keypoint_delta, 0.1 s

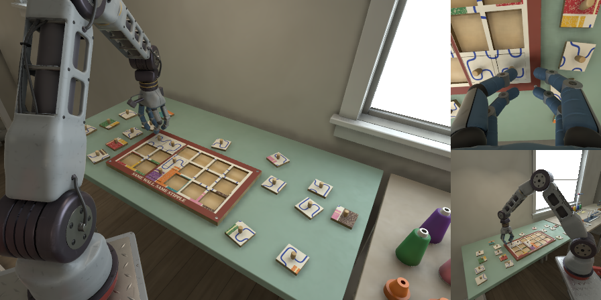R -249 544 885, 0 100 0, -81 0 59, 25, tips 18 -20 147, 18 20 147, -18 20 146, -18 -20 147. Base. Camera 604, 1 59 81, 100 -1 0

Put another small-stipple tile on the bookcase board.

R456499525501500496497500506t500500500i500500500m500500500r500500500 B500500500
